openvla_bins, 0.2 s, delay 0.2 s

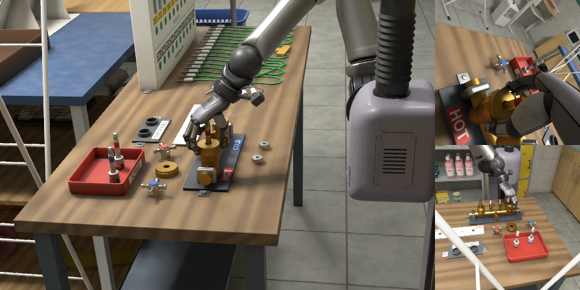R -19 3 1389, 6 89 45, -96 17 -21, 46, tips 13 10 105, 21 68 105, 6 69 105, -9 36 47. Base. Camera 1495, -6 -89 -44

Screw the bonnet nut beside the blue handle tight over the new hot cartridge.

128 129 129 132 184 154 98 128 128 128 128 128 128 128 128 128 128 128 128 128 128 128
